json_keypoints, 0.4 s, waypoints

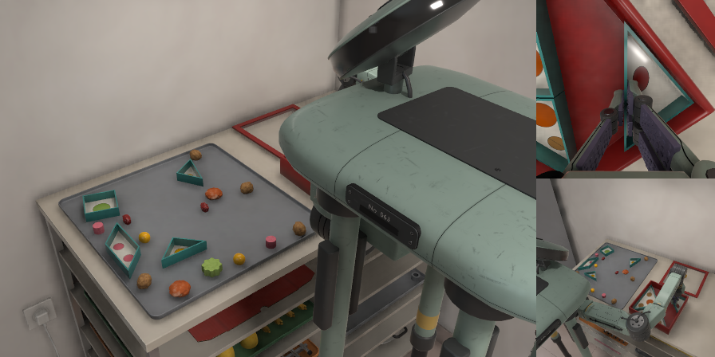R 618 -377 39, 0 1 -100, 70 -72 -1, 2. Base. Camera -371 615 868, 68 -49 -55, -59 -81 -1
{"arm": {"points": [618.0, -377.4, 158.7, 609.9, -368.6, 38.7, 625.4, -384.6, 38.6]}, "base": [0.0, 0.0, 0.000]}

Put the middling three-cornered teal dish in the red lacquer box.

{"arm": {"points": [618.0, -377.7, 149.5, 610.8, -369.8, 29.6, 624.8, -384.2, 29.4]}, "base": [-0.1, -0.1, 0.000]}
